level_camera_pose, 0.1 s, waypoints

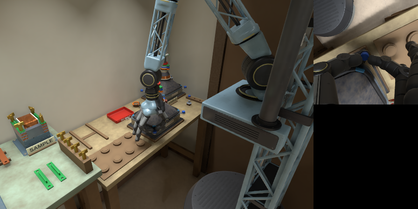R -19 588 802, 3 100 -8, -94 0 -33, 10, tips 0 -20 159, 30 95 176, 0 14 161, -30 94 177. Camera 646, 0 48 88, 100 1 0
R495647451503600492406500467010t500500500i500500500m500500500r500500500

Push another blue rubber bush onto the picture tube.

R495647451503600491405500467008t500499500i500501499
